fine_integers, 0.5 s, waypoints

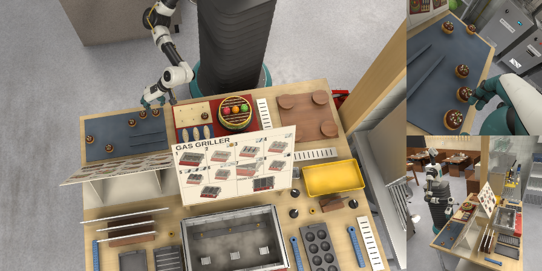R 323 -568 79, 0 -1 -100, -26 -97 1, 42, tips 15 18 124, 24 75 125, 6 75 125, -10 41 66, -22 39 59. Base. Camera 1090 -641 1538, -35 13 -93, 41 91 -2
32331,-56807,7893,31081,-4073,58,4184,1451,1807,12426,2364,7482,12509,626,7500,12550,-989,4072,6554,-2162,3948,5944,0,0,0

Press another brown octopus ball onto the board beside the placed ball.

33036,-57562,2873,31199,-3949,-70,4194,1457,1783,12427,2366,7475,12511,622,7573,12550,-993,4076,6510,-2147,3971,5915,4,12,2
